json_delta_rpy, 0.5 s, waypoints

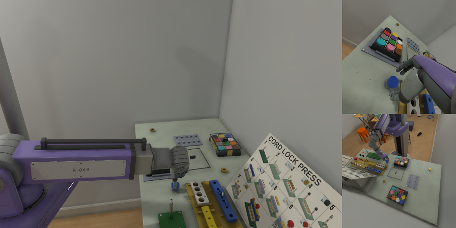R 507 304 858, 0 0 -100, -5 100 0, 52, tips 15 14 122, 24 81 123, 6 81 123, -8 31 78, -18 32 70. Base. Camera 574 -462 1539, -11 90 -43, 99 13 1

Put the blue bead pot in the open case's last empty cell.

{"arm": {"position": {"x": -0.1, "y": -0.3, "z": -17.2}, "rotation": {"roll": -0.1, "pitch": 0.0, "yaw": -0.6}, "grip": 0.41, "thumb": {"thumb_x": 0.0, "thumb_y": 4.7, "thumb_z": 0.0}, "index": {"index_x": 0.0, "index_y": -9.7, "index_z": 0.0}, "middle": {"middle_x": 0.0, "middle_y": -9.9, "middle_z": 0.0}, "ring": {"ring_x": 0.2, "ring_y": 0.3, "ring_z": -1.2}, "little": {"little_x": 0.4, "little_y": 0.4, "little_z": 0.6}}, "base": {"forward": -0.3, "left": -0.4, "turn_left": 0.0}}
